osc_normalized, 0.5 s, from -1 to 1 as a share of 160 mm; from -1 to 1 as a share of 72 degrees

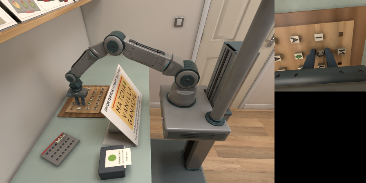R 710 -63 32, 6 3 -100, 100 1 6, 26. Base. Camera 265 620 710, 6 -77 -64, -100 -5 -3

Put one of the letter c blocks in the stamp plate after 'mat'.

[0.002, 0.000, 0.049, 0.000, 0.000, 0.000, 0.79, 0.000, 0.000, 0.000]
